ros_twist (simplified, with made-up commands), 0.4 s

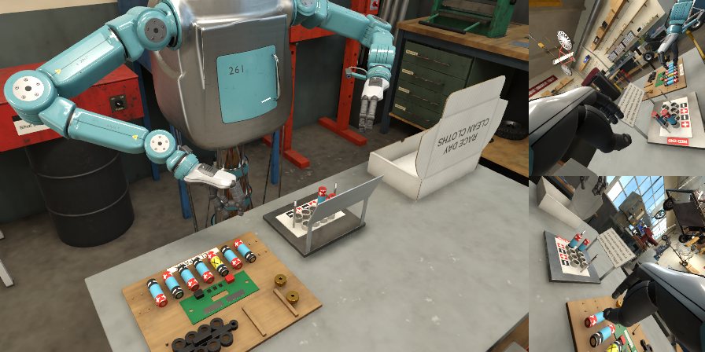R 374 -235 971, 30 15 -94, 76 55 33, 12, tips 15 28 124, 15 66 126, 6 43 74. L 415 165 1084, 24 -31 -92, -56 73 -39, 30, tips 15 -24 124, 24 -69 125, 6 -69 125. Base. Camera 994 -622 1557, -66 51 -55, 61 79 0

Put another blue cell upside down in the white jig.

right_twist: {linear: {x: -0.019, y: -0.130, z: -0.015}, angular: {x: -0.37, y: -0.17, z: 0.41}}
right_gripper: {position: 0.012}
right_thumb: {thumb_x: 0.000, thumb_y: 0.000, thumb_z: 0.000}
right_index: {index_x: 0.000, index_y: 0.000, index_z: 0.000}
right_middle: {middle_x: 0.000, middle_y: 0.000, middle_z: 0.000}
left_twist: {linear: {x: 0.000, y: 0.000, z: 0.000}, angular: {x: 0.00, y: 0.00, z: 0.00}}
left_gripper: {position: 0.030}
left_thumb: {thumb_x: 0.000, thumb_y: 0.000, thumb_z: 0.000}
left_index: {index_x: 0.000, index_y: 0.000, index_z: 0.000}
left_middle: {middle_x: 0.000, middle_y: 0.000, middle_z: 0.000}
cmd_vel: {linear: {x: 0.000, y: 0.000}, angular: {z: 0.000}}
